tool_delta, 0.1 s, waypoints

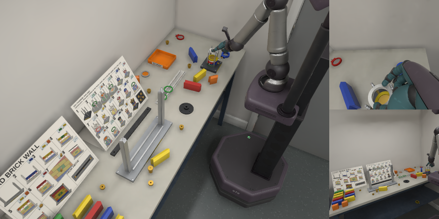R 321 1121 1457, -65 70 29, 57 18 80, 23, tips 15 21 124, 15 72 125, 7 45 63, -10 44 56, -22 42 51. Base. Camera 1258, 0 76 65, 100 0 0

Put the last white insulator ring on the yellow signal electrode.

R496501504498499498485t501513497i501487497m500500500r500500500l501499500 B500499500
